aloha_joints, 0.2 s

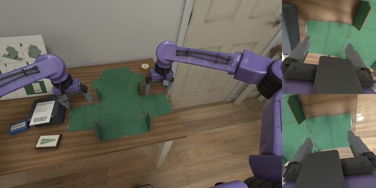R joints 108 43 69 93 -47 -92 74, 544 -184 83, 2 9 -100, -1 -100 -9, 94. L joints 108 43 70 93 -46 -92 73, 545 183 82, 1 -9 -100, 0 -100 9, 94. Torso joints 655. Base. Camera 125 -16 568, 64 -13 -76, -21 -98 0
[1.883, 0.749, 1.214, 1.616, -0.810, -1.610, 1.279, 1.00, 1.891, 0.750, 1.208, 1.624, -0.815, -1.608, 1.291, 1.00, 0.655, 0.000, 0.000, 0.000]

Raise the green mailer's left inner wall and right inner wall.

[1.867, 0.834, 1.156, 1.733, -0.912, -1.582, 1.304, 1.00, 1.873, 0.837, 1.151, 1.742, -0.915, -1.578, 1.313, 1.00, 0.656, 0.000, 0.000, 0.000]
